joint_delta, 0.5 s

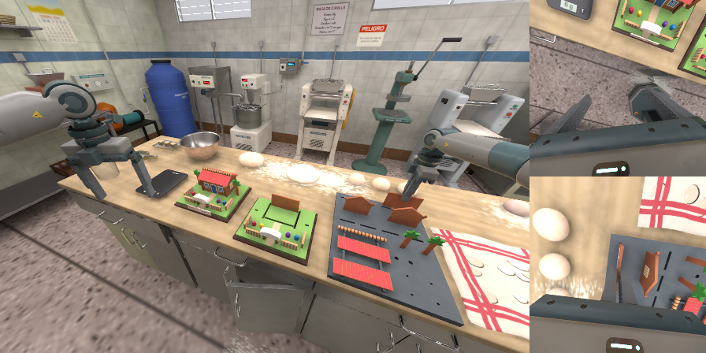R joints 100 61 -111 60 -80 82 115, 644 -642 96, 0 0 -100, -89 45 0, 6. L joints 105 57 -89 102 -79 102 -134, 575 364 252, 0 0 -100, 0 -100 0, 128. Torso joints 751. Base. Camera 144 -9 593, 81 -7 -58, -9 -100 0

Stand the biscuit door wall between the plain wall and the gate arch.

R585502503593495570413494 L500500500500500500500500 B500500500
